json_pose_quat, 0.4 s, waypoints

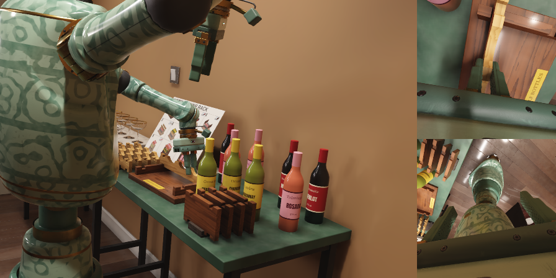R 276 -270 451, -9 13 -99, -48 -88 -7, 110. L 451 277 67, 10 -23 -97, -94 -35 -1, 14. Base. Camera -7 -1132 495, 34 92 -20, 94 -32 9
{"right": {"position": [0.276, -0.270, 0.451], "rotation": [0.050, -0.967, 0.244, 0.061], "gripper": 0.110}, "left": {"position": [0.451, 0.277, 0.067], "rotation": [0.069, 0.815, -0.566, 0.107], "gripper": 0.014}, "base": [0.000, 0.000, 0.000]}

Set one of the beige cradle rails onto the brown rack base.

{"right": {"position": [0.277, -0.269, 0.451], "rotation": [0.049, -0.967, 0.244, 0.061]}, "left": {"position": [0.450, 0.280, 0.054], "rotation": [0.063, 0.812, -0.570, 0.107], "gripper": 0.000}}
